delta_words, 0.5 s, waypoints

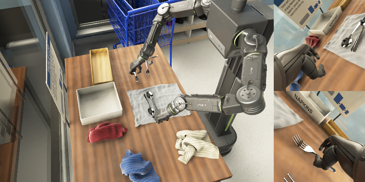R -45 1085 1155, 0 100 0, -96 0 -28, 8, tips 14 25 91, 15 54 92, 6 37 62, -8 34 55, -18 33 50. L 96 1005 700, 0 100 0, 100 0 -9, 10, tips 14 -24 91, 15 -55 92, 5 -37 62, -8 -34 55, -17 -33 49. Base. Camera 1906, -2 74 68, 100 3 0

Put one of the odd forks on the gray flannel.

R down 18 tipaway 0 open 1t500500500m500500500l500500500 L right 0 ccw 1 open 1t500500500i500500500m500500500l500500500 B500500500
